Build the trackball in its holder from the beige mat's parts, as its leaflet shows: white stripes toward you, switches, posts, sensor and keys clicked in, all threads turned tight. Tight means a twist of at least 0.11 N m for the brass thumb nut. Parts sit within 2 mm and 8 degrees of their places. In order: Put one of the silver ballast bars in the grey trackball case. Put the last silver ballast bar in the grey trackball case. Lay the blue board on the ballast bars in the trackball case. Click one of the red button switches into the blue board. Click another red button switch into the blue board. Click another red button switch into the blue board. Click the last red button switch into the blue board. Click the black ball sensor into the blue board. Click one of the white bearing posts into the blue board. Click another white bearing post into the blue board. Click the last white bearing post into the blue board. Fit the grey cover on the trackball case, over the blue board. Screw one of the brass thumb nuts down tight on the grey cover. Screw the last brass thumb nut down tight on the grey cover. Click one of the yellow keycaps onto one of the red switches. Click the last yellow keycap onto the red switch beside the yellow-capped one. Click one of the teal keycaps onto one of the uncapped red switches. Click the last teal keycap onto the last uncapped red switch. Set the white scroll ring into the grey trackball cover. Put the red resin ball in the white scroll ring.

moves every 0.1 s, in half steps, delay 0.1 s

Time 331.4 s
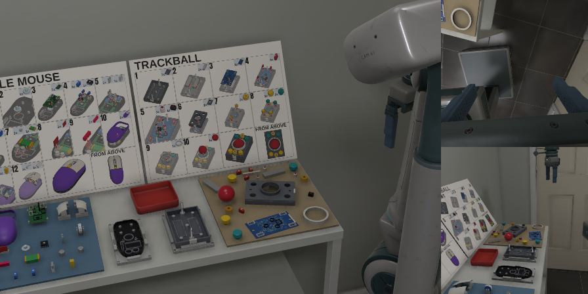C532 R597700574500600500583500556110e581616491

hold
R490498498
R476498498500504500500
R446496495500508500500
R417492493500510500500
R396490490500512500500
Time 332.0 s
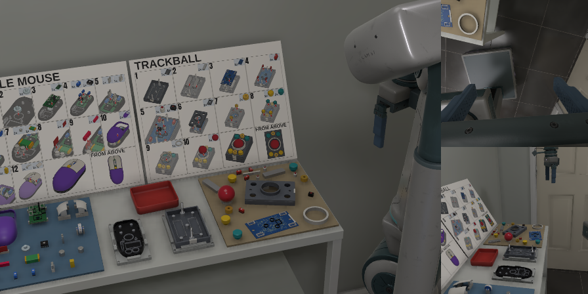C532 R589699574500600500585500553110e583616490

R386490488500516500500
R383490488500516500500
R383490488499516501500
R383490488499516501500
R382490490499516501500
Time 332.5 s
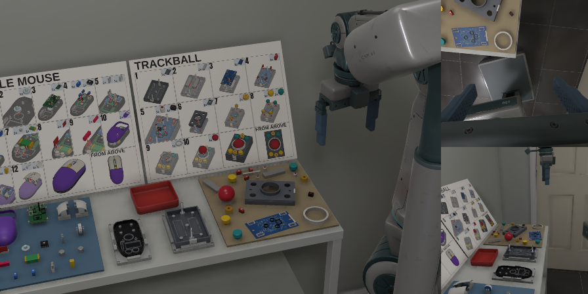C532 R560697571500600500591500541110e583616489

R384490490500514500500
R386490488501514501500
R397490489501512501500
R413492491499510501500
R438494495499508501500
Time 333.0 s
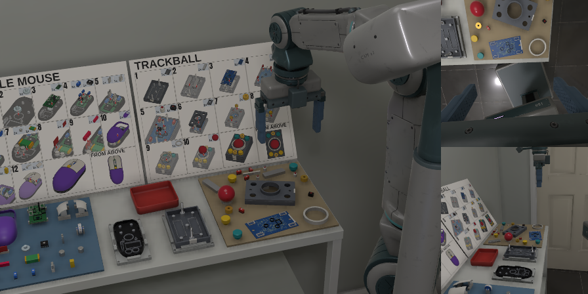C532 R531694568500600500596499529110e573616492

R459498497499506501500
R479498498
hold
R500500500501500501500
hold
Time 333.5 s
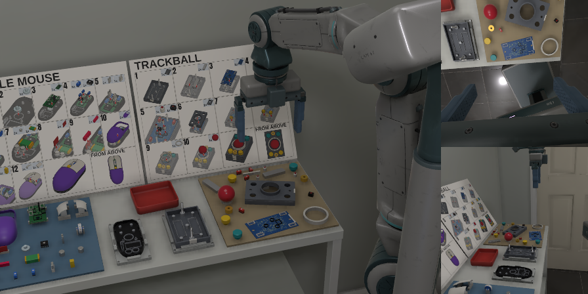C532 R523694568500600499597500526110e567616494

hold
hold
R498488504
R494482508500498500500
R481504526500494500500
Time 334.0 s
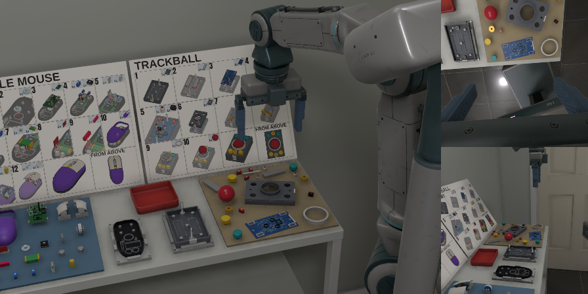C532 R523692568500600500597500526110e568616494

R466538545500488500500
R454562559499484499500
R451570562500484500460e407528550
R452572560501484501460
R452572560501482501460
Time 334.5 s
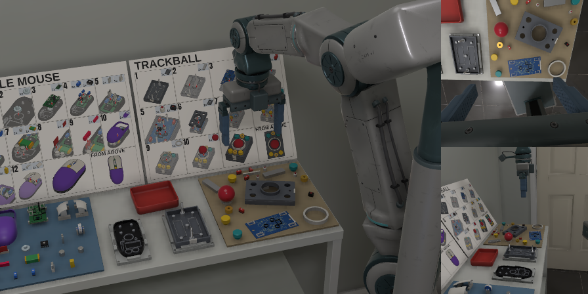C532 R514704581500600499593500537093e552620503

R454570562500482500460
R451570562500484500460
R451572562501484501486
R451572562501482501500
R451572562501482501500
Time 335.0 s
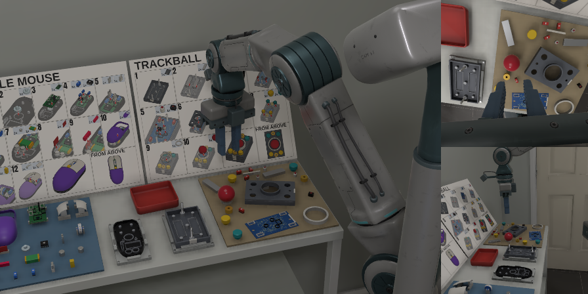C532 R502722597500600499586500551025e534632519

R452570560501484501500
R457568554501486501500
R466564545501488501500
R476558530501492501500
R485552516501496501500
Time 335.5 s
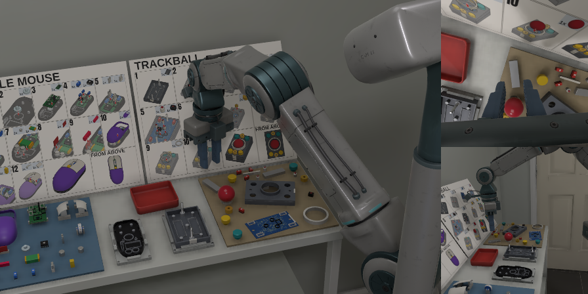C532 R491740611500600499579500561025e523648535

R493538507
R497526503
hold
hold
R500500500
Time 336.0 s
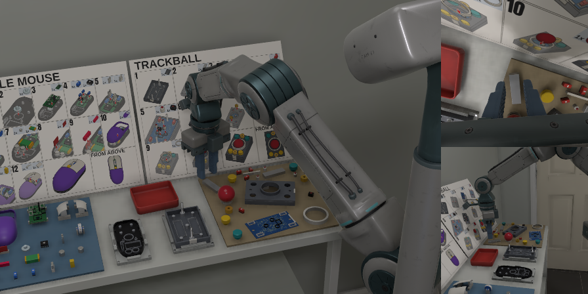C532 R490747612500600500578500562025e521653538

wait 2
R501514499e490508498
R501526499
R500532500
R501524501
R503514500
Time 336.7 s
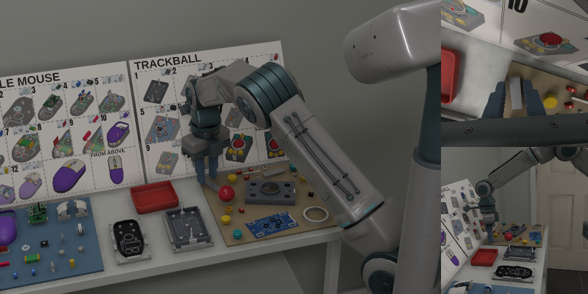C532 R490752612500600500578500562025e520655539

hold
hold
hold
R500500500500498500475
hold
hold
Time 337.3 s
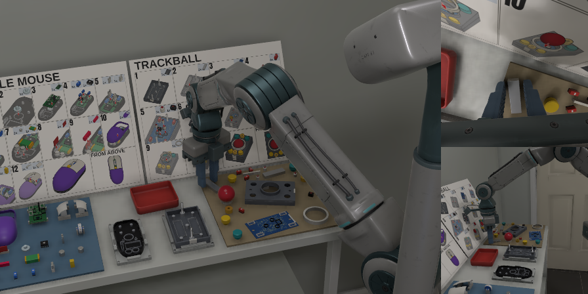C532 R490754612500600500578500563021e519655539

hold
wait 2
R500484500
R499466496500502500500
R492442483500506503500
R486432461497512506500
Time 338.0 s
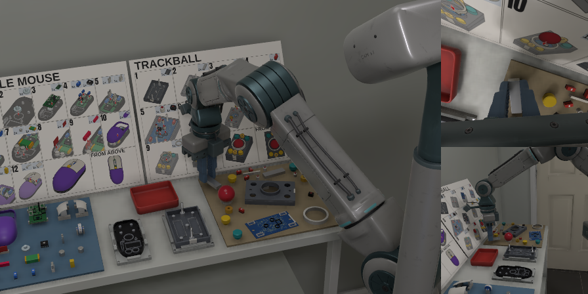C532 R490749612499600500578501562015e520654538

R474448431493520510500
R464476408491526514500
R459494396490530515500
R460496395488530517500
R461496399487528515500
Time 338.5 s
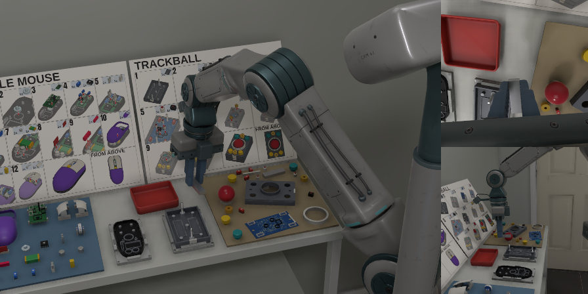C532 R482741591488599495589513544015e523642526

R464500405485526514500
R470514424488522511500
R479528448493516507500
R488532473496508504500
R496526490e487508501
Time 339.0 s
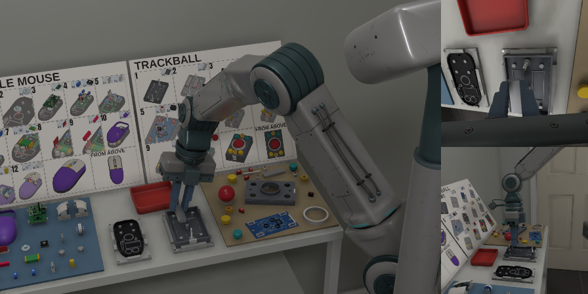C532 R474744572477597490594525525015e526636518

R501514499
hold
hold
hold
R501510501
R501520501
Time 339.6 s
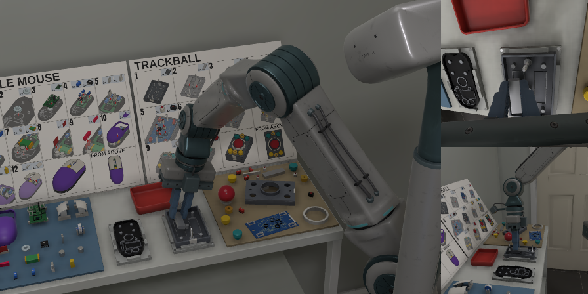C532 R474747571476597489594526524015e524637518

R501524501
R501518501
R501510501
R503504503
hold
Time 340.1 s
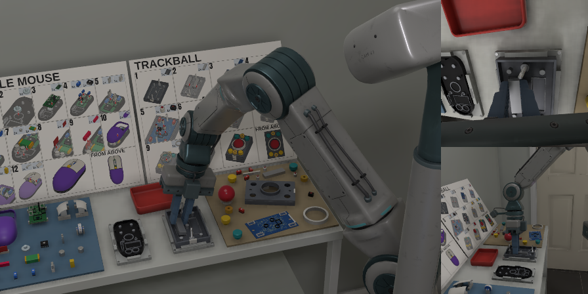C532 R474751572476597489594526524015e523639520

R501500501500500500510
R500500500500500500505
hold
hold
hold
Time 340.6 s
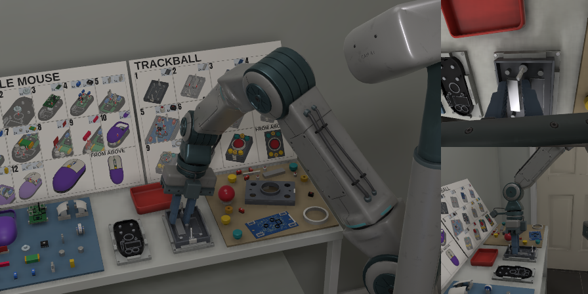C532 R474751572476597489594526524020e523639520

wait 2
R501488501
R506476503
R510460505
R513454505
R510456505
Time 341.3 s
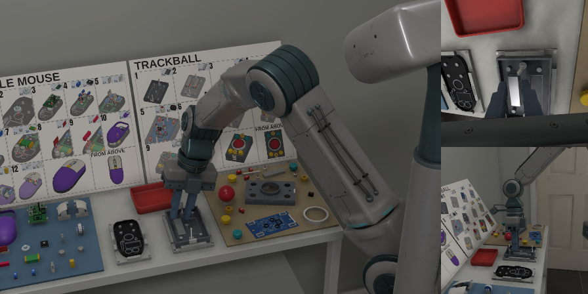C532 R475747573476597489594526524020e525637519

R510464507499504499500
R526476525497518494500
R547486541495532491500
R563494553495542488500
R567500558493546487505
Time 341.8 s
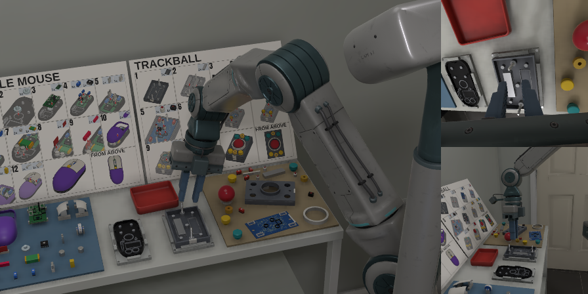C532 R481739577478597490596523513020e528634518

R570502561493548487500
R570502561496548487500
R570500561498548489500e491516519
R568502559498548489500
R568502562498550489500
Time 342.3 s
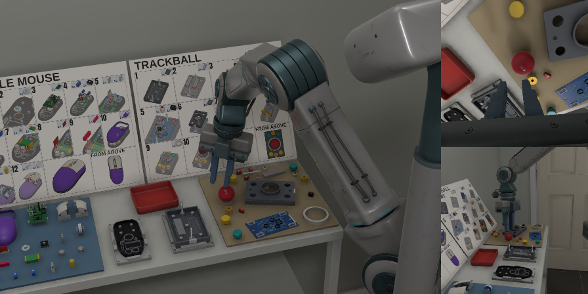C532 R499739592485599493595512470025e528637523

R570502561498550489500
R570500561500548489500
R570502561500548489500
R570502561500548489500
R568502559502548490500
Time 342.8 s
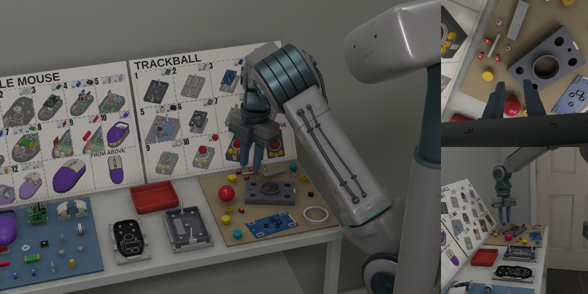C532 R517739608493600497574503432025e526642531

R564504558503546492500
R557510550502542493500e494534535
R542524537502530496500
R526536522502518496500
R512534510
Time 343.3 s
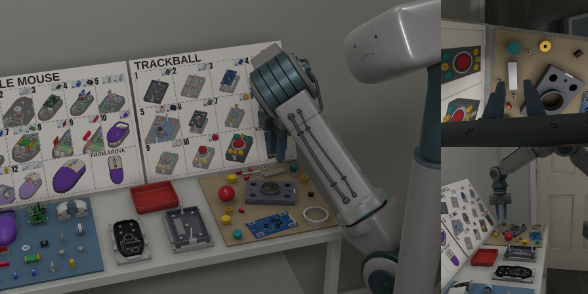C532 R533742621499600499543500410025e526651540

R504526504501504499500
R500514500
hold
hold
hold
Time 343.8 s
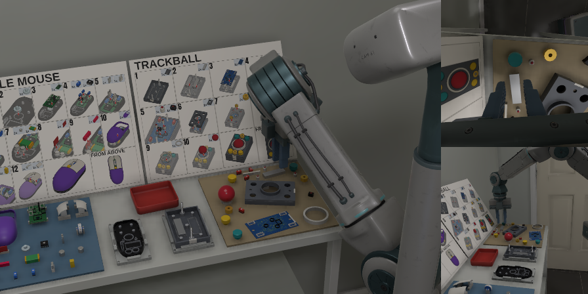C532 R534748623500600500539500408025e525653542

R500512500
R500526500500498500500
R501532499
R501526499
R500514500
hold
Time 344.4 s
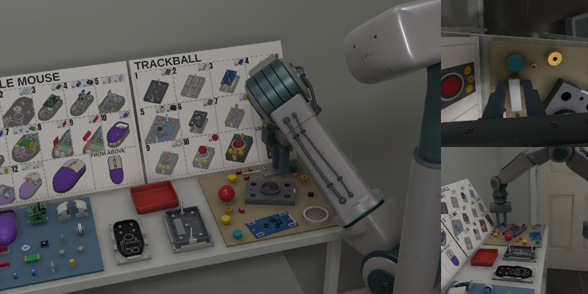C532 R534753622500600500540500408025e524655544

hold
hold
R500500500500500500475
hold
hold
hold
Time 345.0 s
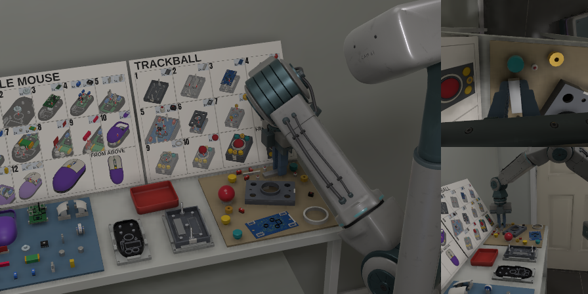C532 R534754623500600500540500408015e524656544

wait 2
R500486500
R499468499
R492442491500494500500
R482428481500484497500
R462446462500470494500
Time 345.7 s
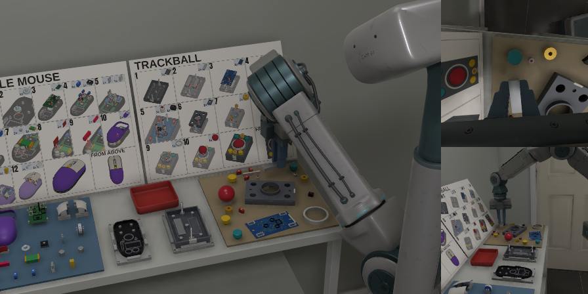C532 R533746621500600500543500410015e525653542

R445476447500456492500
R434496438499450490500e471482445
R434498438496448490500
R433498437496448490500
R436500437496450490500
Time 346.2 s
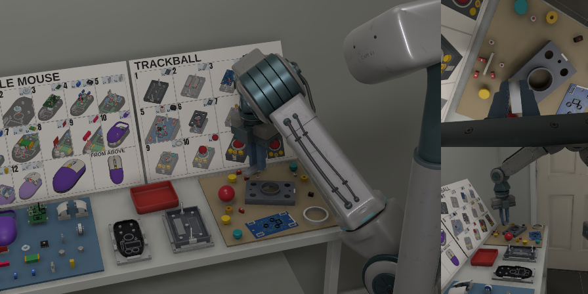C532 R518740608508600501575494434015e521646528

R436500437496450490500
R433500437493450490500
R434498438492448488500
R434498438490448490500
R434500438490450490500
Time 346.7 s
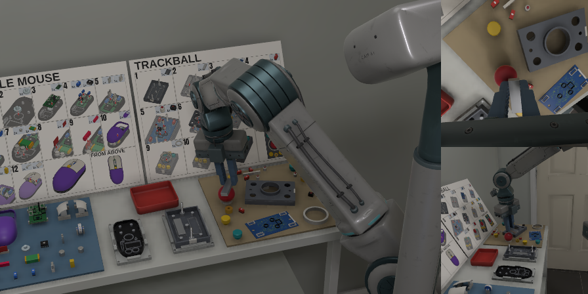C532 R501740591517599501595484475015e516643517

R436500437490450490500
R437500438490452490500e479506465
R441502443490456493500
R454516456492466494500
R470532471493478495500
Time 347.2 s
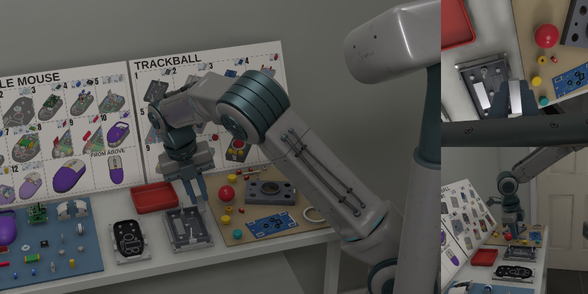C532 R485741576524597502595476517015e512643508

R485534487497488497500
R496524496
R501512499
hold
hold
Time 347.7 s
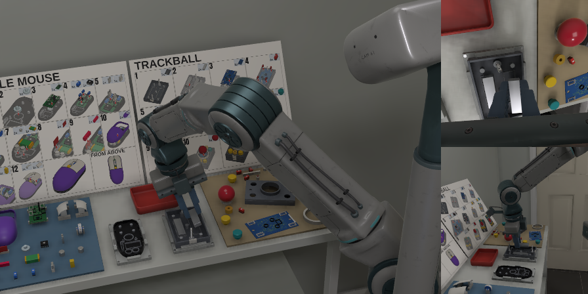C532 R482747573526597502593474525015e509646508

hold
R499510501
R499520501
R499522501
R500516500
R499510501
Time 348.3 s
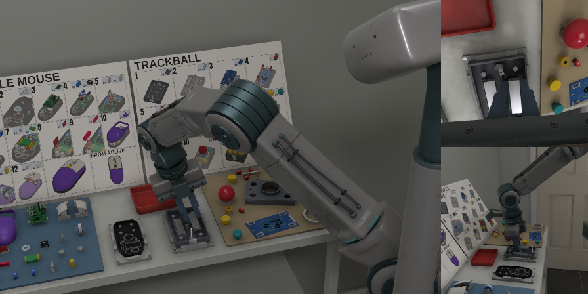C532 R482750574526597503593474525015e507648508

R497506503
R497500503
R499500501500500500510
R500500500500500500505
hold
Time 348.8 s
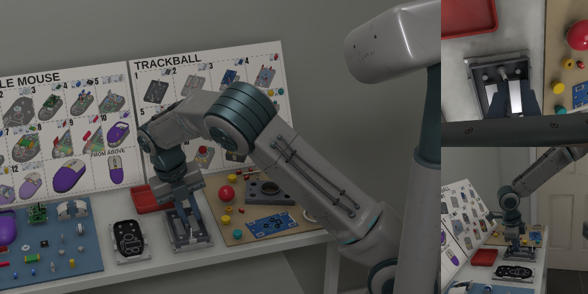C532 R481751574526597503593474525024e507649509

hold
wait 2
R497490500
R493478498
R489460500
R489452500
